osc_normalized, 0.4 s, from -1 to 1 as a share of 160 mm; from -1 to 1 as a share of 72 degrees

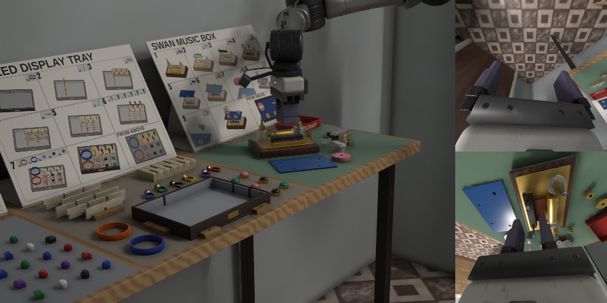R 453 -628 91, 0 0 -100, -93 -37 0, 29. L 497 -48 232, 0 0 -100, 0 -100 0, 94. Base. Camera 1998 -544 479, -95 -14 -29, -14 99 -3

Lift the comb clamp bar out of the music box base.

[0.000, -0.001, -0.201, 0.000, 0.000, 0.000, 0.39, 0.000, 0.000, 0.000, 0.000, 0.000, 0.000, -1.00, 0.000, 0.000, 0.000]
